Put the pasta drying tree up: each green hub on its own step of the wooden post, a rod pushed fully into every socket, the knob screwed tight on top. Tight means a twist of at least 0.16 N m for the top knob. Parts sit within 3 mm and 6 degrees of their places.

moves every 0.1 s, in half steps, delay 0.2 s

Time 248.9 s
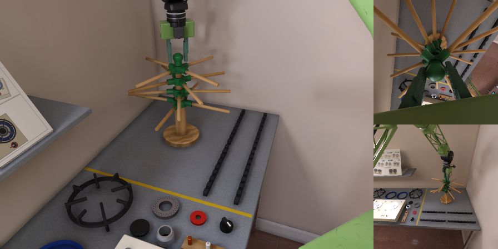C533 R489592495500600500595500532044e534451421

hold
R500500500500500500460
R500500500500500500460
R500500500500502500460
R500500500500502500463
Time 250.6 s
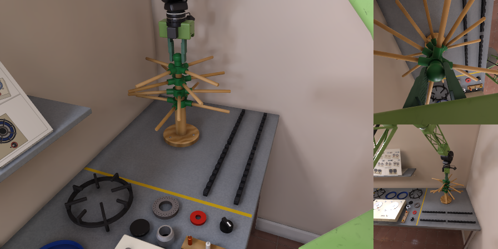C533 R489592495500600500587500451034e534451421

R500498500500564500500
R500498500500556500500
R500498500500554500500
R500498500500554500500
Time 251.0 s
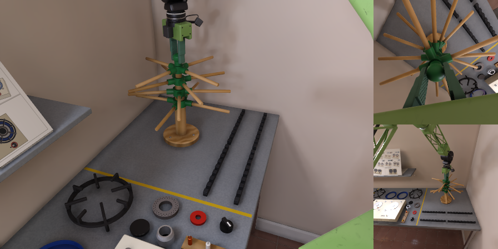C533 R489592495500600500550500413034e534451421

R500498500500552500500
R500498500500546500500
R499500502500538500500
R500500500500526500500
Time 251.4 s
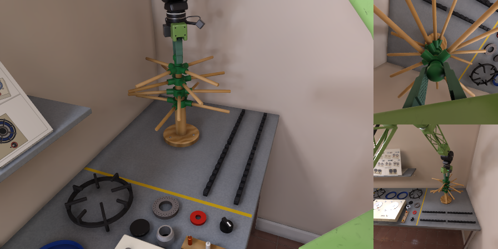C533 R489592495500600500515500401034e534451421

R500500500500514500500
hold
hold
R500500500500504500526
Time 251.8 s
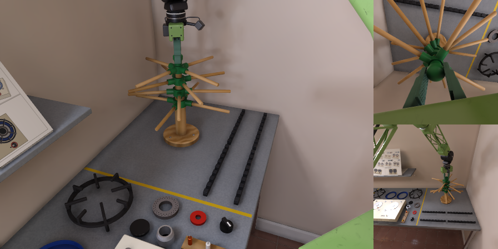C533 R489592495500600500501500400034e534451421

hold
hold
hold
hold
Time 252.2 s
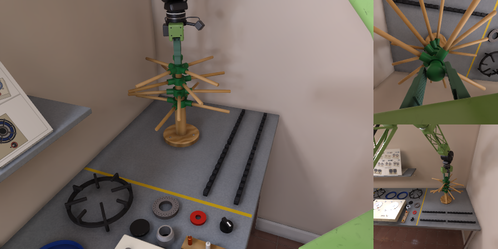C533 R489592495500600500500500400054e534451421

hold
R500494500
R500472500
R501446498
R508428489
